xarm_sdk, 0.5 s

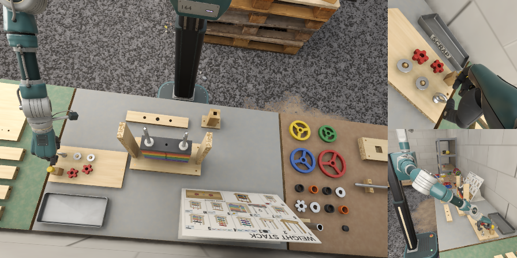R 563 -466 72, 4 -16 -99, 99 17 2, 11, tips 17 28 106, 17 66 108, 6 43 74, -10 40 66, -21 39 60. Base. Camera 719 0 933, -35 7 -93, -8 99 10
arm.set_servo_cartesian([563.0, -466.4, 71.5, 179.0, 9.3, 99.6])
arm.set_gripper_position(99)
arm.move_thumb(17.4, 28.4, 106.2)
arm.move_index(17.4, 65.8, 107.7)
arm.move_middle(6.1, 43.4, 74.0)
arm.move_ring(-9.6, 40.1, 66.2)
arm.move_little(-21.3, 39.3, 59.7)
base.move(0.0, 0.0, 0.0)

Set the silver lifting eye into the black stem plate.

arm.set_servo_cartesian([562.3, -464.1, 63.7, 179.6, 9.2, 100.3])
arm.set_gripper_position(101)
arm.move_thumb(17.4, 28.1, 106.4)
arm.move_index(17.0, 65.9, 107.7)
arm.move_middle(6.0, 43.4, 74.1)
arm.move_ring(-9.7, 40.2, 66.3)
arm.move_little(-21.1, 39.4, 59.8)
base.move(0.0, 0.1, 0.0)
